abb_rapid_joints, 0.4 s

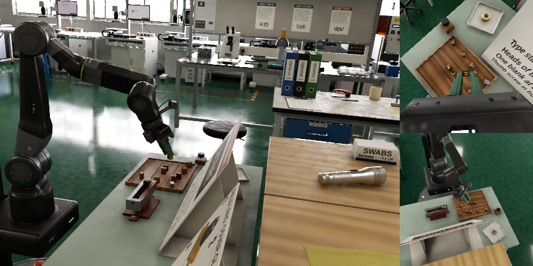R joints -11 14 89 21 56 -47, 522 98 111, 30 36 -88, 77 -64 -1, 16. Torso joints 255. Camera 833 -1041 577, -17 93 -32, 98 19 6
MoveAbsJ [-11.2,14.3,89.2,21.2,56.1,-47.3], vmax, fine, tool0;
g_MoveTo 16.2;
Set_torso [254.6];

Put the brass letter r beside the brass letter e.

MoveAbsJ [5.3,18.5,82.8,28.3,73.9,-82.8], vmax, fine, tool0;
g_MoveTo 12.2;
